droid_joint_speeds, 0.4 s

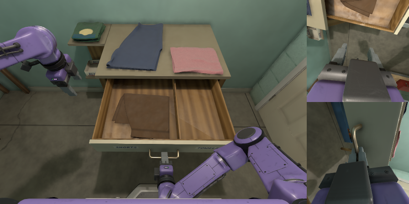R joints 54 20 52 122 -144 -138 84, 307 -49 711, 85 -1 -52, 52 0 85, 10. L joints 127 63 55 106 -52 -94 -24, 514 313 961, 13 0 -99, -99 1 -13, 66. Torso joints 699. Base. Head 0 55. Camera 125 1 1403, 57 0 -82, 0 -100 0

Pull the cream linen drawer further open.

[-0.04, 0.02, 0.05, 0.06, 0.03, -0.08, 0.01, 0.67, -0.01, -0.01, 0.00, -0.02, 0.00, 0.01, -0.01, 0.30, 0.000, 0.000, 0.000, 0.000, 0.00, 0.00]
